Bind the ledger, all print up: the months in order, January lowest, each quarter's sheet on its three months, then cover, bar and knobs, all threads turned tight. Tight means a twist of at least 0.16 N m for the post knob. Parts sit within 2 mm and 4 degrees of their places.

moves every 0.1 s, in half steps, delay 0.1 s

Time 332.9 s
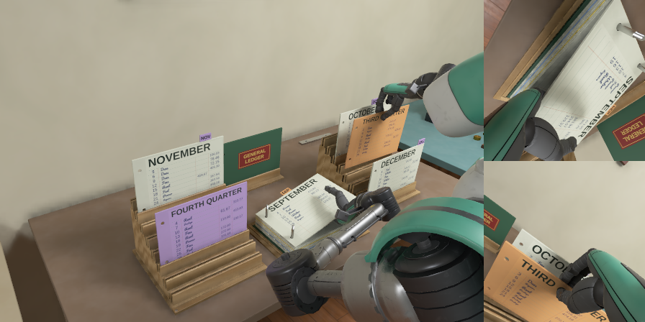C529 R610616542484596523446472579000t514541624i521553626m503553625r490543556l478542551e698596465 L565659492459496591499400495032t515476624i521428625m504431625r487434621l472432609e529638389

R426438452489500491500 L535494527499502506500i500503501
R417450447494500494500 L542496531503506499500m500501500
R415456443495500497500 L552498518502508497500i500503500m500501500
R415458443495500497500 L558500498500510496500
R416458441495500497500t502528486e430466543 L561502465497508496500
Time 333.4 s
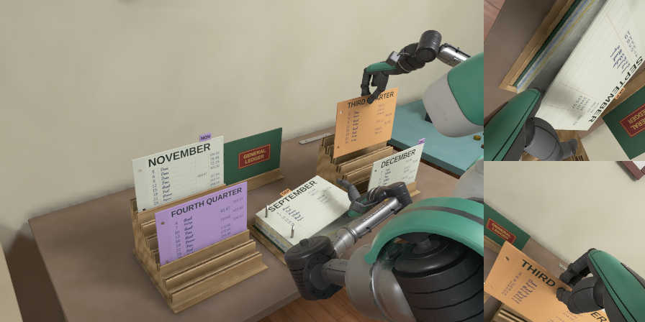C529 R592600530490599514444483581000t514541624i521553626m503553625r490543556l478542551e685590479 L575658498461494592504400495034t515478624i521427626m504429625r487428621l473426609e538636395

R416456441496500495500e427460540 L559502437495504497500e516530479
R416454441e421456534 L558502420e529556461
R418458442495500497500e417458529 L552502419500500500500e533562454
R416460441493500496500e411456524 L523488446511500509500i500502500e517542461
R418466442491500492500 L490474476521498516500i500501500e501524470
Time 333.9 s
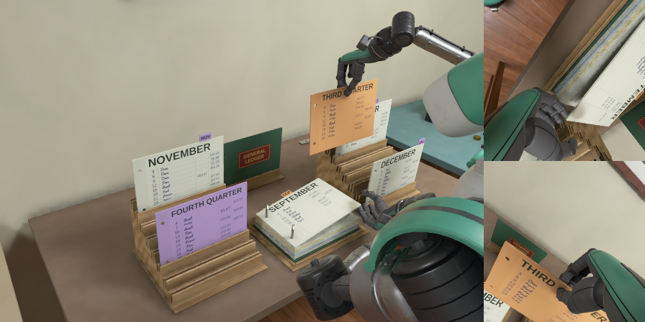C529 R572591517493599510444487582000t514541624i521553626m503553625r490543556l478542551e665580489 L589658485465497594501400497034t515478624i521428625m504429625r487428621l473426609e544645389

R426482447482500487500 L469468494526498519500e490518474
R439500454473500483500 L463466496529498521500e484518471
R454514463470500481500 L463468493531498522500e483518470
R465522469469498478500 L465472489531498522500e481514469
R470524472469498478500 L466476488531498522500e473506474
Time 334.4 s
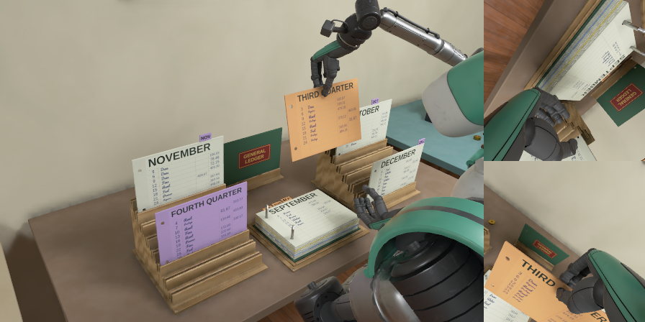C529 R554586503503600494444507582000t514541624i521553626m503553625r490543556l478542551e643571492 L585650479466473590516404477033t515478624i521429625m504429625r487428621l473426609e542650382

R471524470471500479500t501528486 L464480487531498522500
R470526472471500479500 L462482486528498523500
R470526472470500481500 L460482485528498523500
R476520477475500484500 L461482487531498522500
R482514483482500487500 L461482487531498522500
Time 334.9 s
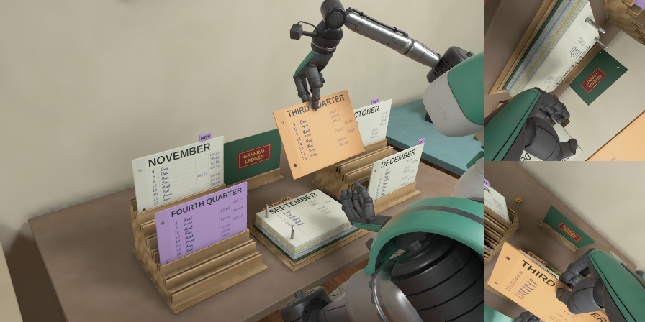C529 R546593494524591465448542574000t514541624i521553626m503552624r490543556l478542551e627570490 L574643475474442577535420452033t515478624i521429625m504429625r487428621l473426609e534650377

R491506491491500492500 L464482487529498521500
L466482488528498520500
R501500498 L469484490522498517500
L477488492518500513500
L487494495
